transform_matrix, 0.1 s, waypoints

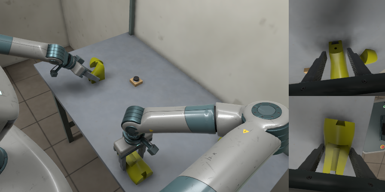R 386 -57 24, 0 0 -100, -96 29 0, 71. L 624 395 33, 60 -13 -79, 21 98 0, 59. Base. Camera 66 -277 803, 58 36 -73, 60 -80 8
right matrix: -0.288 -0.958 0.000 0.386 -0.958 0.288 0.001 -0.057 -0.001 0.000 -1.000 0.024; gripper: 0.071
left matrix: -0.771 0.206 0.602 0.624 0.160 0.979 -0.130 0.395 -0.616 -0.004 -0.788 0.033; gripper: 0.059
base: 0.000 0.000 0.000

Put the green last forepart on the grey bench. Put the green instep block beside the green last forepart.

right matrix: -0.288 -0.958 0.000 0.386 -0.958 0.288 0.001 -0.057 -0.001 0.000 -1.000 0.025; gripper: 0.058
left matrix: -0.774 0.204 0.600 0.624 0.158 0.979 -0.129 0.395 -0.614 -0.005 -0.789 0.033; gripper: 0.039
base: 0.000 -0.001 0.000
